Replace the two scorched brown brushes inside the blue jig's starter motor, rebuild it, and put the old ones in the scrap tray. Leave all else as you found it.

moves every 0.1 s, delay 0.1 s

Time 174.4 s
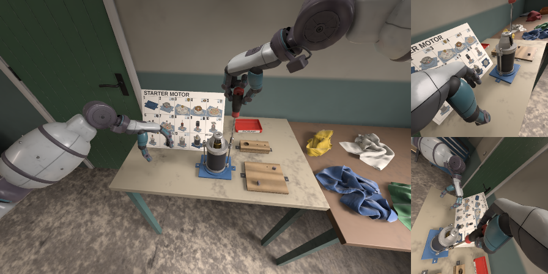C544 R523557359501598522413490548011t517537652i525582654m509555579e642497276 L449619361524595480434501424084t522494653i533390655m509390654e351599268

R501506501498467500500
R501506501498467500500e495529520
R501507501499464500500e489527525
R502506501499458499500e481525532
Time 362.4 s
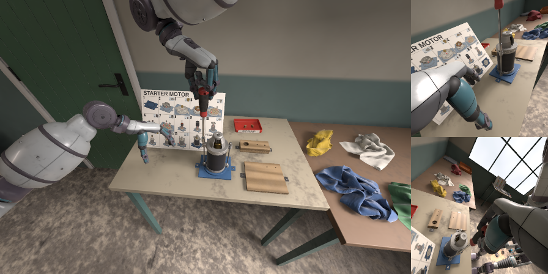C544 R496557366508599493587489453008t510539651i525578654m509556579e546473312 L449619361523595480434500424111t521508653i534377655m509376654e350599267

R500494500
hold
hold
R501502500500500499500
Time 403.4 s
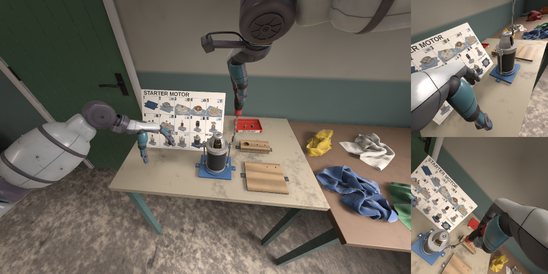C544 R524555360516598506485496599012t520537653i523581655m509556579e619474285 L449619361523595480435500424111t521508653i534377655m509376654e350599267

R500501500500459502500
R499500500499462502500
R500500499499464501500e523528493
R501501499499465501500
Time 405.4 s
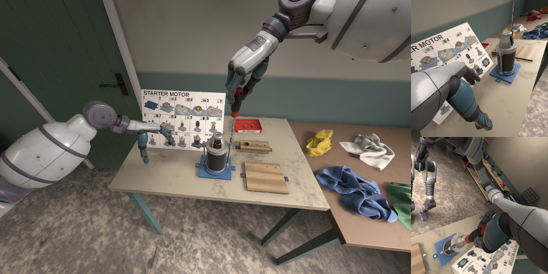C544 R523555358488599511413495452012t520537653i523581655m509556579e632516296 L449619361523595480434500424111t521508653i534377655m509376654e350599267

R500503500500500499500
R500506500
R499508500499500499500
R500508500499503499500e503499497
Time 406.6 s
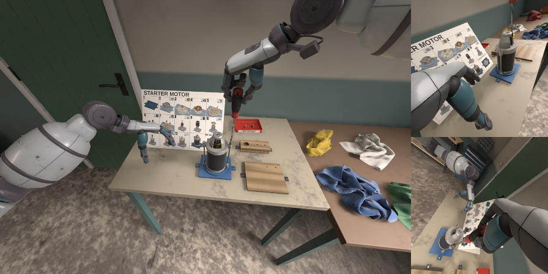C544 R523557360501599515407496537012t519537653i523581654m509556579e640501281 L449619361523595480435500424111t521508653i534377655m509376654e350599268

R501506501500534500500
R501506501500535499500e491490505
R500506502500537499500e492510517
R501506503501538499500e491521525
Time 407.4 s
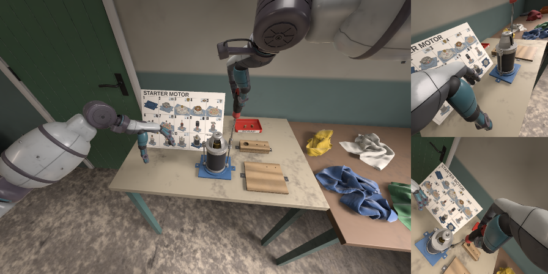C544 R524558360512599505488496599012t519537653i523581654m509556579e630495289 L449619361523595480434500424111t521508653i534377655m509376654e350599268

R499506501500558498500e438471534
R500506500500559498500e436474531
R500506500500558498500e435470523
R501506499499558498500e434465515
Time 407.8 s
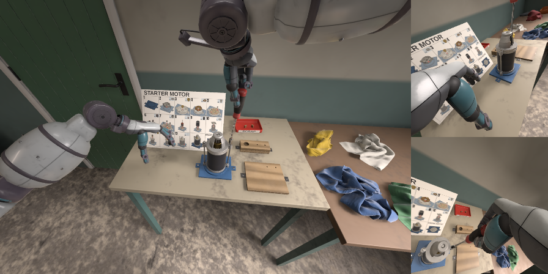C544 R524558360512599495563497577012t519537653i523581654m509556579e609484301 L449619361523595480434500424111t521508653i534377655m509376654e351599268

R501506499499560498500e438472512
R500506499499561498500e443478509
R499506500499560499500e455489509
R499506500499552499500e470499510
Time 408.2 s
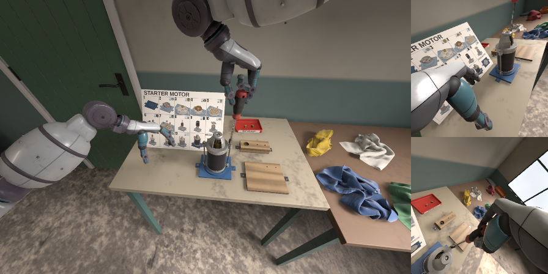C544 R524558359504599487600496505012t519537653i523581654m509556579e586472305 L449619361523595480434500424111t521508653i534377655m509376654e351599268

R500506500499542499500e486507510
R500506500499534500500e491505506
R500506500499530500500e480488496
R499506500499520500500e479484493
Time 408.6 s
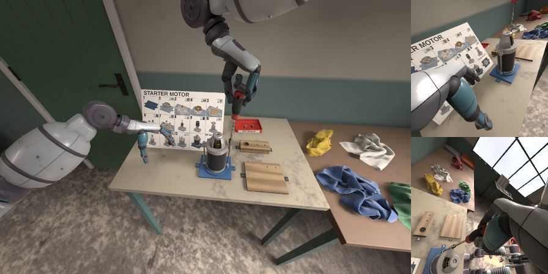C544 R523558359497599486586496450011t519537652i523581654m509556579e577472307 L449619361523595480435500424111t521508653i534377655m509376654e350599268

R498504500e488490496
R499498500e498496498
R501492501500496501500e500495496
R502490501500476501500e502492493
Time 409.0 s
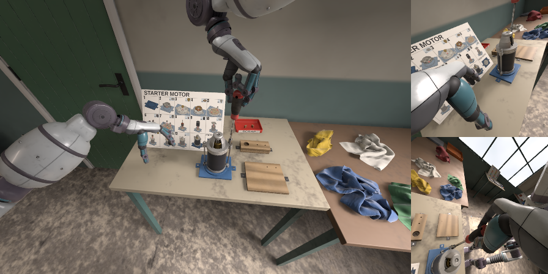C544 R523558358495599486580495440012t519537653i523581655m509556579e572467305 L449619361523595480435500424111t521508653i534377655m509376654e351599267

R502492500500455500500e507489489
R500495499500443500500e518493490
R500498499500441500500
R501500501500440500500
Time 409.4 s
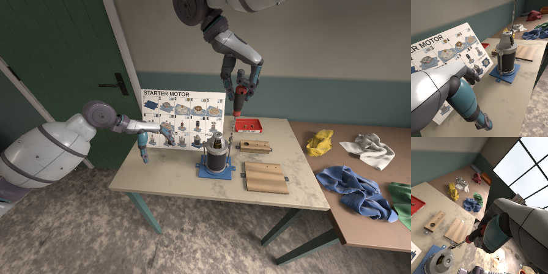C544 R524555359505599486600496508012t519537653i523581655m509556579e579464301 L449619361524595480435500424111t521508653i534377655m509376654e351599268

R502501502500440500500e541496480
R501501501500439500500
R500500500501439501500e559507474
R500500499501439501500
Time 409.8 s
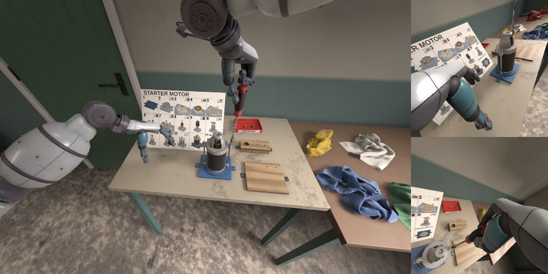C544 R524555359514599492568496573012t519537653i523581655m509556579e591463295 L449619361524595480435500424111t521508653i534377655m509376654e350599267

R500500499500439501500e570525472
R500501499500442501500e568531473
R500501500500446502500
R500501500500451502500e552536478
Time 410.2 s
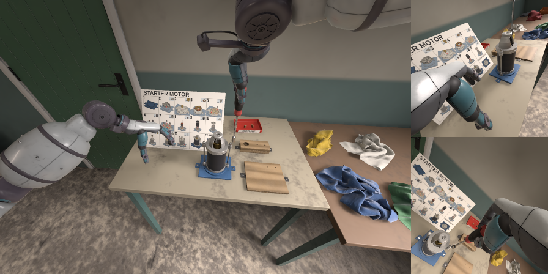C544 R524555360515599506484496599011t518537652i523581655m509556579e622475283 L449619361523595480435500424111t521508653i534377655m509376654e350599267

R500502500499457502500
R499500499499461502500
R499500499499462502500e525530493
R500500500500463502500
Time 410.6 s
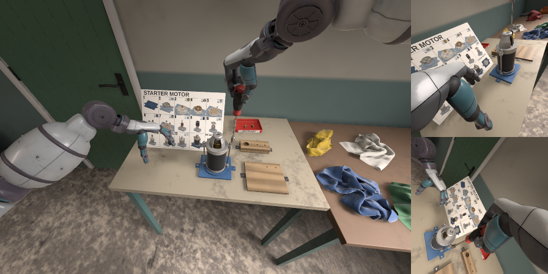C544 R523555360510599512438497578011t518537652i523581655m509556579e633484278 L449619361523595480435500424111t521508653i534377655m509376654e350599267

R500500500500465502500
R500502499499465501500
R500501499499464501500e505533513
R500501499498463501500
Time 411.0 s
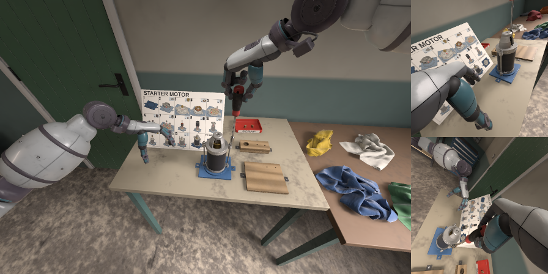C544 R523556359501599516406496533011t518537652i523581655m509556579e640500280 L449619361523595480435500424111t521508653i534377655m509376654e350599267

R499500499498462501500
R499501498499459500500e487529528
R500501498499454500500
R500500498499455500500e476519533
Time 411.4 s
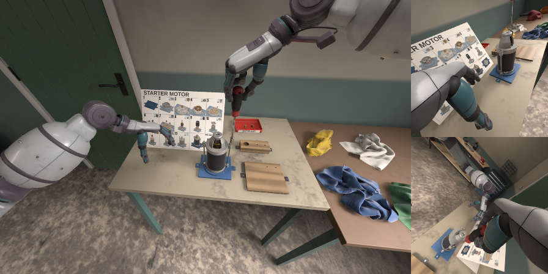C544 R523555358493599514403496476011t518537652i523581655m509556579e636512290 L449619361523595480435500424111t521508653i534377655m509376654e350599267

R499499500498470501500
hold
hold
hold
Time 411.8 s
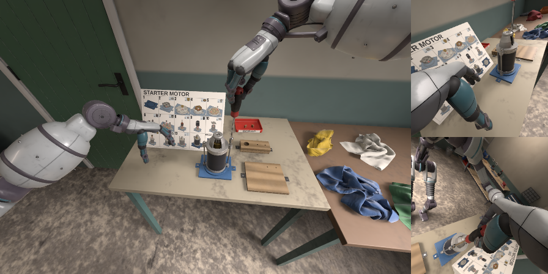C544 R523555358489599510413495452011t518537652i523581655m509556579e632515295 L449619361523595480434500424111t521508653i534377655m509376654e351599267

hold
hold
hold
hold
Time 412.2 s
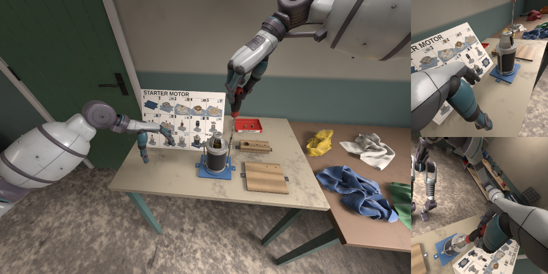C544 R523555358489599510412495452011t518537652i523581655m509556579e631515296 L449619361523595480435500424111t521508653i534377655m509376654e350599267

R500502499501500500500
R500506499
R500508499
R500509500500503500500
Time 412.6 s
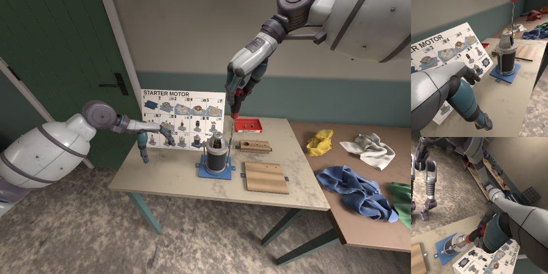C544 R523557358489599511412496452011t518537652i523581655m509556579e632515296 L449619361523595480435500424111t521508653i534377655m509376654e350599268

R500507501500520500500e514494485
R500507502500538499500e522485472
R500507502501545500500e522479468
R500507502501542500500e516476472
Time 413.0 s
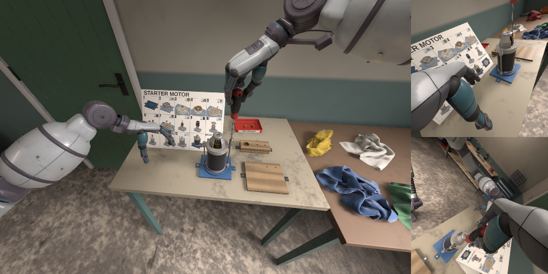C544 R522557359495599514400496492011t517537652i523581654m509556579e638510288 L449619361523595480434500424111t521508653i534377655m509376654e350599268

R501507503501539500500e509471476
R501507503501537500500e504468479
R501507502501535500500e497466484
R501506501500534500500e492466489
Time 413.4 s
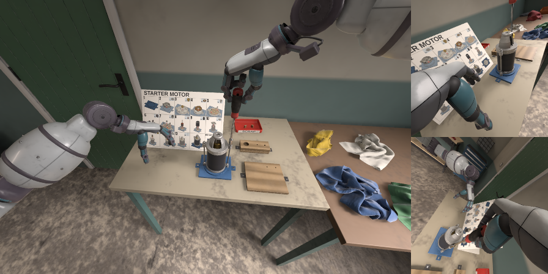C544 R523558360501599515407495537011t517537652i523581654m509556579e640501281 L449619361523595480435500424111t521508653i534377655m509376654e351599268

R501506502500533499500e489471495
R501507502500534499500e490489505
R500507502501537499500e492508516
R501507502501538499500e491521525
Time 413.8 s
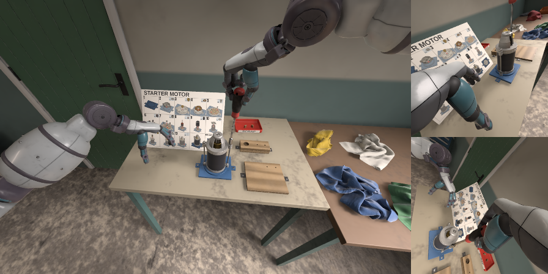C544 R523558360509599512440496580011t517537652i523581654m509556579e636492281 L449619361523595480435500424111t521508653i534377655m509376654e351599268

R502507502500541499500e481516531
R501506502500547499500e468496533
R500506501500552499500e453479534
R499506501500557498500e443473536
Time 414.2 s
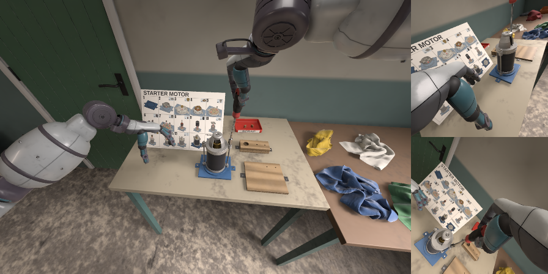C544 R524558360513599504499496600011t517537652i523581654m509556579e625492292 L449619361523595480434500424111t521508653i534377655m509376654e350599268

R500506500500559498500e436471534
R500506500500559497500e435473531
R501506500499558498500e435470522
R501507500499558498500e433465514
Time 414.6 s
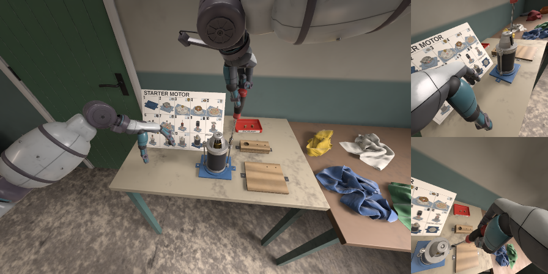C544 R524558360512599494565496576011t517537652i523581654m509556579e608484301 L449619361523595480434500424111t521508653i534377655m509376654e351599268

R501506499499560498500e438473512
R499506499499561498500e444479509
R499507500499560499500e457491510
R500506500499551499500e473500509
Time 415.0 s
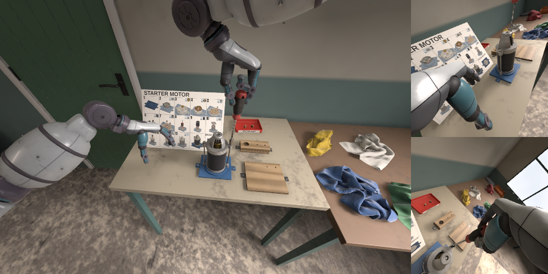C544 R524558359503599486600496493011t517537652i523581654m509556579e581471306 L449619361523595480434500424111t521508653i534377655m509376654e351599268

R500506500499540500500
R500507500499533500500e493507507
R499507500499529500500e482490498
R499506500499519500500e480485494
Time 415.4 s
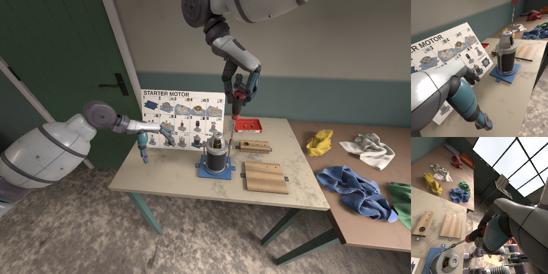C544 R523558359496599486586496450011t517537652i523581654m509556579e577472308 L449619361523595480434500424111t521508653i534377655m509376654e350599268

R498505500e489491496
R499499500e498497498
R501492501500497500500
R502490502500477501500
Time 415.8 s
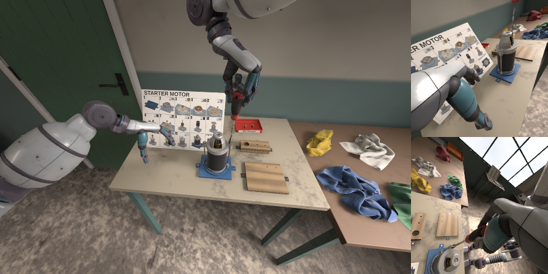C544 R523557358495599485581495441011t517537652i523581655m509556579e572467305 L449619361523595480435500424111t521508653i534377655m509376654e350599267

R502491501500454501500e507489490
R500496499500442500500e513488487
R500498499500439499500e521487483
R500500501500439500500
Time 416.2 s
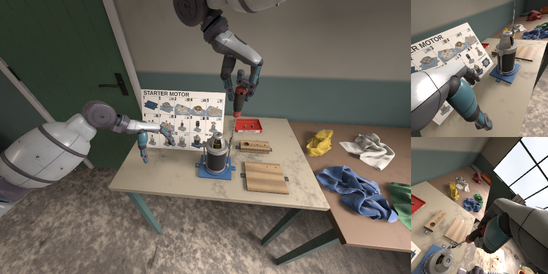C544 R523555359504599485600496498011t517537652i523581655m509556579e575464302 L449619361523595480434500424111t521508653i534377655m509376654e351599268

R501501502500438500500e541494478
R501501502501438501500
R501500500501439501500e560506474
R500499499500439501500
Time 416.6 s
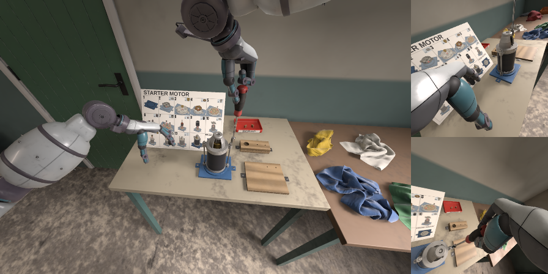C544 R524555360515599494558496581011t517537652i523581655m509556579e597463291 L449619361524595480435500424111t521508653i534377655m509376654e350599267

R500500499500439501500e570524472
R500502499500443501500
R500501499500446502500e561535475
R500501500500452502500
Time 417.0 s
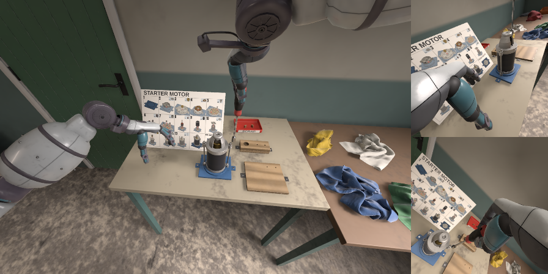C544 R523555360516599505491496600011t517537652i523581655m509556579e616470284 L449619361523595480435500424111t521508653i534377655m509376654e350599267

R500500500500457502500
R500501499500461502500e531532489
R500500499499463502500e527535494
R500500499499464501500
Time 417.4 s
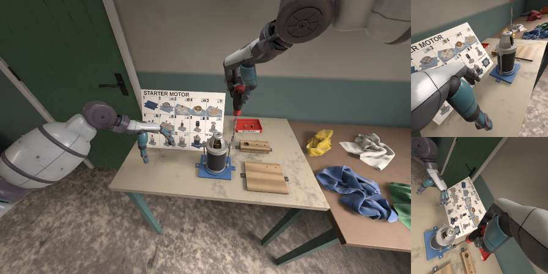C544 R523555360509599514432496573011t517537652i523581655m509556579e635486277 L449619361523595480435500424111t521508653i534377655m509376654e350599268

R500501500499465501500
R500501500499465501500
R500502499499464501500
R500501499499462501500e501534517
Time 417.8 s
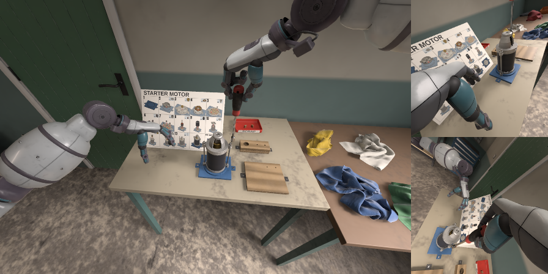C544 R523555359502599516405496532011t517537652i523581655m509556579e640501281 L449619361523595480435500424111t521508653i534377655m509376654e350599267

R499501499499462501500
R499500499498459501500e488529527
R500501498498454500500e480526533
R500500498498455500500
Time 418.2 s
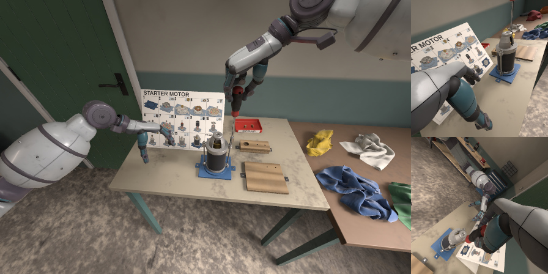C544 R523555359493599515402496483011t517537652i523581655m509556579e638510287 L449619361523595480435500424111t521508653i534377655m509376654e350599268

R499501499499472500500
hold
hold
R500499498499500500500
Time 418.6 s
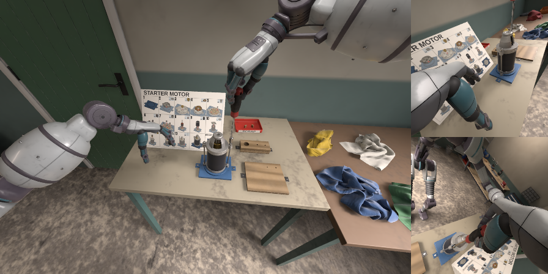C544 R523556358489599512412496452011t517537652i523581655m509556579e632516295 L449619361523595480434500424111t521508653i534377655m509376654e351599267

hold
hold
hold
hold
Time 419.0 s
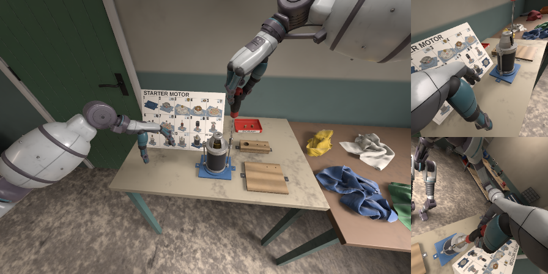C544 R523556358489599511412495452011t517537652i523581655m509556579e632516296 L449619361523595480435500424111t521508653i534377655m509376654e350599267

R501502499t507542482e500496499
R501505500e501500499
R500508500e501503500
R499509500501503500500e503504498
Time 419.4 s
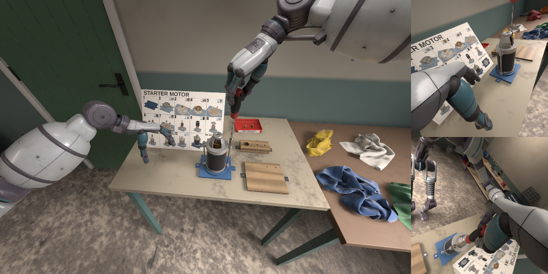C544 R523557358489599511412495452011t516537652i523581655m509556579e632515296 L449619361523595480435500424111t521508653i534377655m509376654e350599268

R500506501501520500500e513493485
R500506502500538500500e522485472
R501506502500545500500e522481469
R501506501501542500500t511541482e516477472
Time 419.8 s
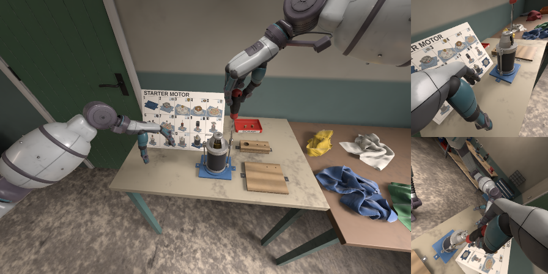C544 R522558359493599514401496484011t515537652i523581654m509556579e636513291 L449620361523595480434500424111t521508653i534377655m509376654e351599268

R501506502501539500500e509472476
R500501503501537500500e503465479
R499500501501535500500
R499500500502534500500
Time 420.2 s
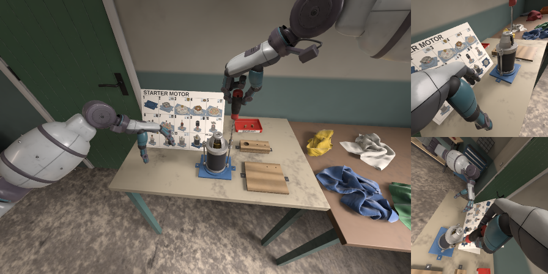C544 R523559360502599515410496543011t517537652i523581654m509556579e640498279 L449619361523595480435500424111t521508653i534377655m509376654e350599267

R500500500502533499500
R501500501501534499500e490487504
R500500502501536499500e492506515
R500501502501538499500e490519525
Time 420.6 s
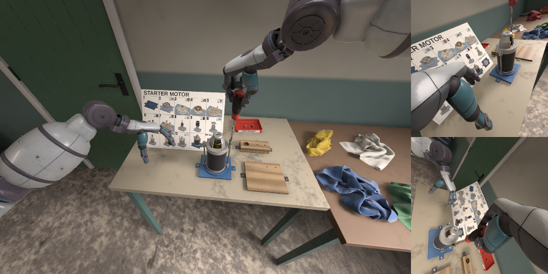C544 R523559360509599512439496579011t517537652i523581654m509556579e637493281 L449619361523595480435500424111t521508653i534377655m509376654e351599268

R500500502501542499500e481514531
R500500501501547499500
R499500501501551499500e454478533
R498500500501554498500e445472534
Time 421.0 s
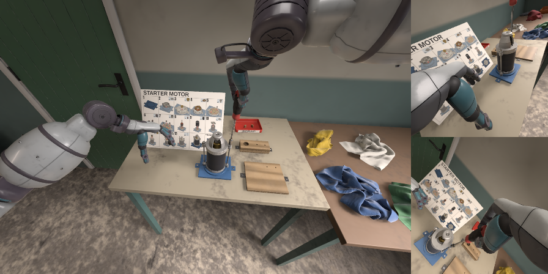C544 R524559360513599506489496599011t517537652i523581655m509556579e630496289 L449619361523595480434500424111t521508653i534377655m509376654e350599267

R499500500500556498500e439468531
R500500500500558498500t508542482e436469528
R501500500500560498500e432463520
R500500499500561498500e430461513
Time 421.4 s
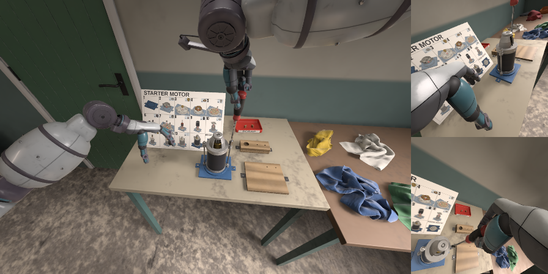C544 R524560360513599494563497578011t516537652i523581654m509556579e609485301 L449619361523595480434500424111t521508653i534377655m509376654e351599268

R500500499500562498500e437471511
R499500499500562498500e444479509
R500500499499560498500e458491509
R499500499499551499500
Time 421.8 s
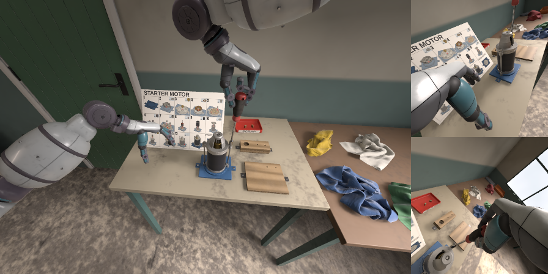C544 R524560359504599486600496503011t516537652i523581655m509556579e585473306 L449619361523595480434500424111t521508653i534377655m509376654e351599268

R500500499499540500500
R500500499499533500500e492503505
R500500499499529500500e479485496
R498500500500519500500e479481492
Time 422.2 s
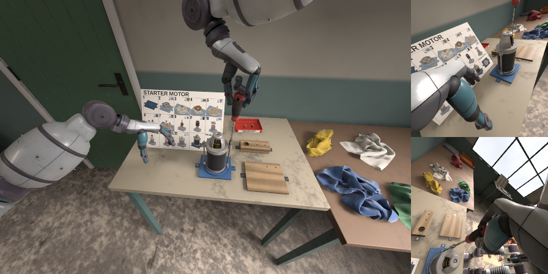C544 R523560358496599485586495449011t516537652i523581655m509556579e578473308 L449619361523595480434500424111t521508653i534377655m509376654e350599267

R498498500
R499492500
R501486501499496501500
R502487501500476501500e501490493
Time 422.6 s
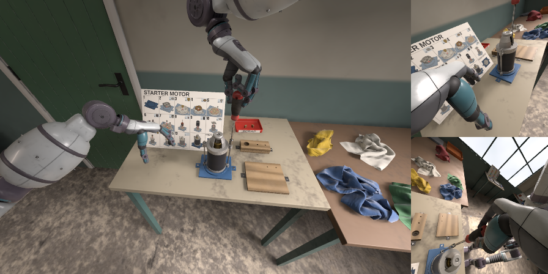C544 R523557358495599485581495441011t516537652i523581655m509556579e573467305 L449619361523595480435500424111t521508653i534377655m509376654e350599267

R502493500500454501500e505488490
R500496499500441500500e512487486
R500499499500439499500e523493487
R500499501500439500500
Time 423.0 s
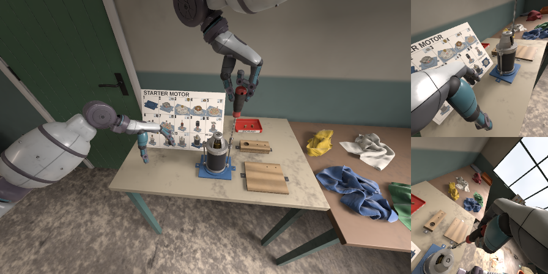C544 R524555359504599484600496498011t516537652i523581655m509556579e575464302 L449619361523595480434500424111t521508653i534377655m509376654e351599268

R501500502500439501500
R501501501501438501500
R500500500501438501500e560508475
R499500499501438501500
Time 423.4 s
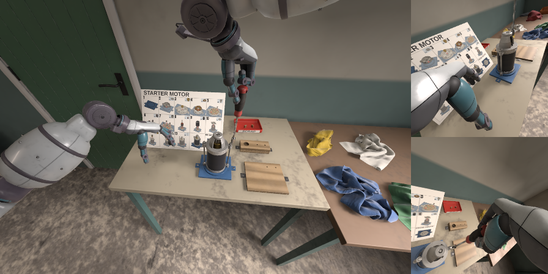C544 R524556360515599492566496575011t516537652i523581655m509556579e592464296 L449619361523595480435500424111t521508653i534377655m509376654e350599267

R499500499500439501500e569524471
R500501499500443501500
R501500499500446502500e560535474
R501501499500452502500
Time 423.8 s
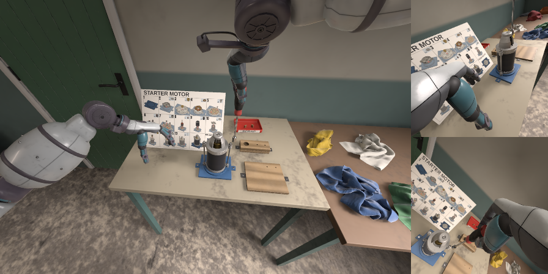C544 R523555360516599506482497598011t516537652i523581655m509556579e622476283 L449619361523595480435500424111t521508653i534377655m509376654e350599267

R500501499500457502500
R499501499500461502500e531530487
R499500499500463502500
R499500499500464501500
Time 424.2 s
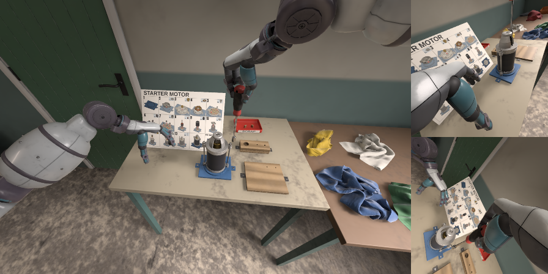C544 R523556360509599514432496573011t516537652i523581655m509556579e636488278 L449619361523595480435500424111t521508653i534377655m509376654e350599267

R500501499499465501500
R500501500499466501500
R500501499499465501500t508541482e506533512
R500501499499464501500
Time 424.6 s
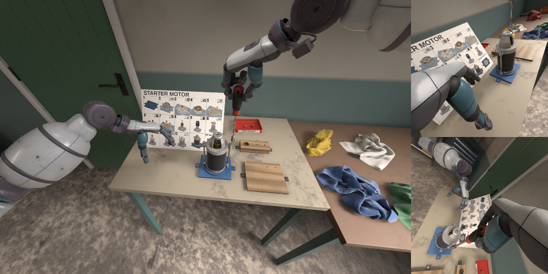C544 R523556360503599517408496539011t516537652i523581655m509556579e639497279 L449619361523595480435500424111t521508653i534377655m509376654e350599267

R500500499499463501500
R500501498498460501500e489530526
R500501498498455500500
R499501498499454500500e475520534
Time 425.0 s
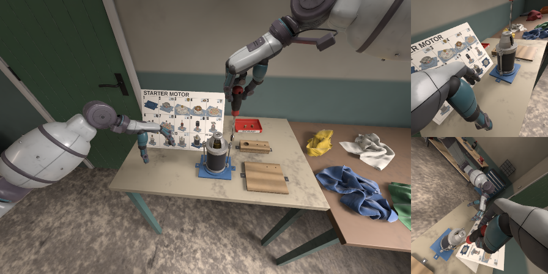C544 R523555359492599514403496478011t514537652i523581655m509556579e637512290 L449619361523595480435500424111t521508653i534377655m509376654e350599268

R498500499499469500500
R499500500499487500500
hold
hold
